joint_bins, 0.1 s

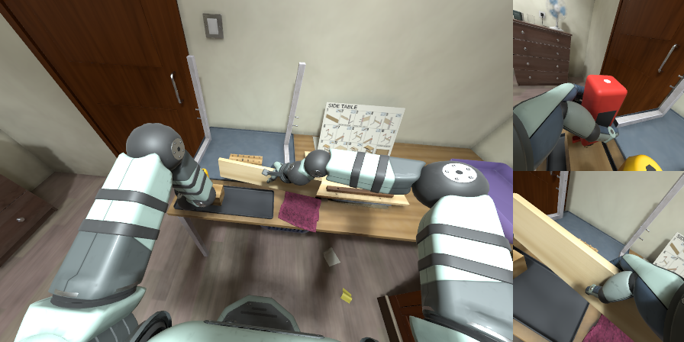R joints 104 24 70 100 43 22 -9, 562 27 186, 1 39 -92, 100 -3 -1, 9, tips 13 29 105, 19 52 106, 1 49 106, -11 48 102. L joints 114 0 6 109 62 43 134, 573 371 164, 89 -2 -45, -2 -100 1, 51, tips 13 -7 104, 18 -70 105, 3 -71 105, -10 -71 102. Torso joints 709. Base. Head 6 48. Camera 135 51 703, 67 4 -75, 10 -99 3

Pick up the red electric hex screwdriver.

128 128 128 128 128 128 128 0 127 127 128 128 128 128 128 128 128 128 128 128 128 128 128 128 128 128 128 133 128 127 128 128 129 128 128 129 128 128 129 128 128 128 128 128 128 128
